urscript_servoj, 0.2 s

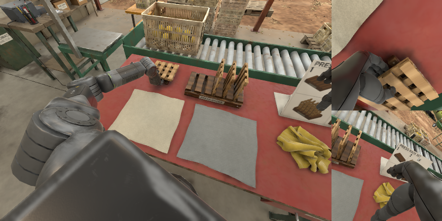R joints 104 40 -76 110 -107 94 -113, 473 -134 1184, 0 0 -100, 100 0 0, 96, tips 15 -12 123, 21 106 124, 4 106 125, -13 107 122, -28 104 102. L joints 37 56 -43 77 47 -55 -146, 568 509 852, 89 27 -37, 35 11 93, 29, tips 15 -25 124, 21 -69 125, 4 -70 125, -12 -70 122, -28 -72 109. Torso joints 338. Base. Head 37 54. Camera 56 45 1419, 45 35 -82, 61 -80 -1
servoj([1.8214, 0.7051, -1.3330, 1.9220, -1.8738, 1.6413, -1.9730]) # right
rq_move(0) # right
set_thumb([0.015, -0.012, 0.123]) # right
set_index([0.021, 0.106, 0.124]) # right
set_middle([0.004, 0.106, 0.125]) # right
set_ring([-0.013, 0.107, 0.122]) # right
set_little([-0.028, 0.104, 0.102]) # right
servoj([0.6383, 0.9848, -0.7477, 1.3440, 0.8255, -0.9644, -2.5473]) # left
rq_move(177) # left
set_thumb([0.015, -0.025, 0.124]) # left
set_index([0.021, -0.069, 0.125]) # left
set_middle([0.004, -0.070, 0.125]) # left
set_ring([-0.012, -0.070, 0.122]) # left
set_little([-0.028, -0.072, 0.109]) # left
set_torso([0.338])
set_base([0.000, 0.000, 0.0000])
set_head([0.6500, 0.9477])

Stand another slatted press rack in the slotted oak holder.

servoj([0.6153, 0.9994, -0.7388, 1.3745, 0.7925, -0.9294, -2.5105]) # left
rq_move(178) # left
set_middle([0.005, -0.069, 0.125]) # left
set_base([0.000, 0.000, 0.0001])
